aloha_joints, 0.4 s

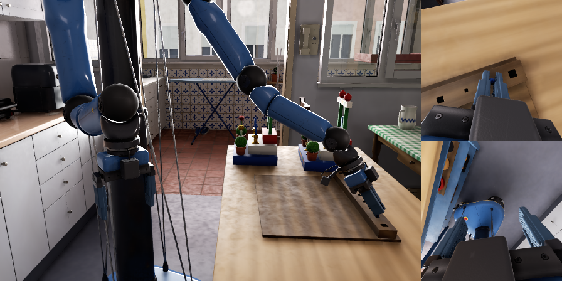R joints 0 8 101 0 -109 0, 480 -216 166, 0 0 -100, 0 -100 0, 94. L joints 18 33 36 -6 -33 8, 684 429 57, 54 23 -81, 39 -92 0, 10. Torso joints 830. Base. Camera 1123 -431 495, -80 54 -27, 56 83 0
[0.321, 0.572, 0.624, -0.096, -0.572, 0.148, 0.10, 0.000, 0.142, 1.763, 0.000, -1.905, 0.000, 1.00, 0.830, 0.000, 0.000, 0.000]

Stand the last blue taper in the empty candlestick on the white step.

[0.321, 0.536, 0.734, -0.087, -0.644, 0.136, 0.00, 0.001, 0.141, 1.765, 0.000, -1.906, -0.001, 1.00, 0.830, 0.000, 0.000, 0.000]
